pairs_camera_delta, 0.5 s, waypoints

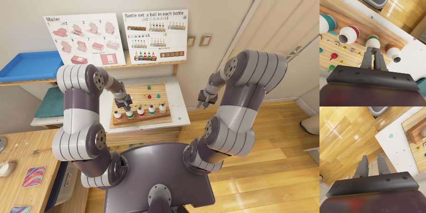R 275 -1 700, 0 56 83, -95 -26 17, 28. L -227 18 762, 0 54 84, -92 34 -21, 12. Base. Camera 807, 0 -54 -84

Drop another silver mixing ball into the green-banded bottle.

R: position x=+0 y=+0 z=+0 | L: position x=+0 y=+1 z=-1 rotation rx=-0.1 ry=-0.2 rz=+0.1 grip=-4 | base forward=+0 left=+0 turn_left=+0.0
